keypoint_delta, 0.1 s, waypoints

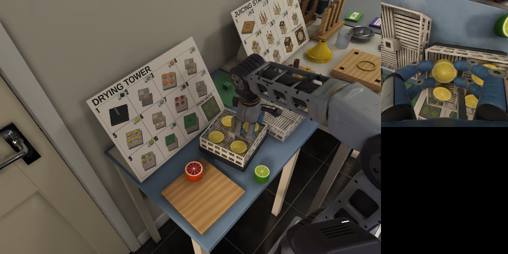R 134 669 602, 11 98 16, -46 19 -87, 34, tips 19 -26 130, 18 24 130, -18 25 130, -18 -26 131. Camera 1538, -7 73 68, 100 9 0

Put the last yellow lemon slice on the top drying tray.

R500505499502500504498501496t500499500i500500500m500500500r500500500
